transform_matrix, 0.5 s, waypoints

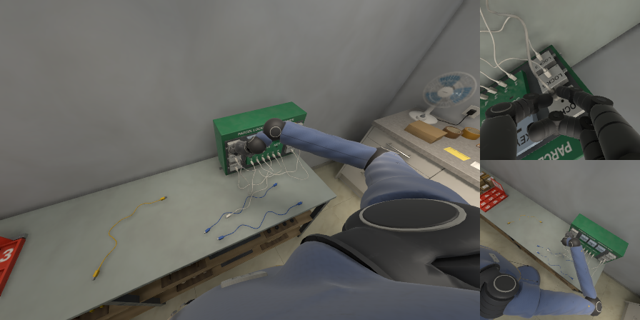R 741 -290 284, 68 7 -73, 40 80 45, 0, tips 0 -23 168, 15 2 173, -15 -25 119. Base. Head -24 47. Camera 129 -41 927, 62 -27 -73, -40 -92 0
matrix: -0.611 0.397 0.684 0.741 0.596 0.800 0.068 -0.290 -0.521 0.449 -0.726 0.284; gripper: 0.000; thumb: 0.000 -0.023 0.168; index: 0.015 0.002 0.173; middle: -0.015 -0.025 0.119
base: 0.000 0.000 0.000
head: -0.412 0.819

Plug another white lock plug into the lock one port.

matrix: -0.626 0.388 0.676 0.765 0.588 0.805 0.083 -0.290 -0.512 0.450 -0.732 0.284; thumb: 0.000 -0.010 0.163; index: 0.015 -0.017 0.162
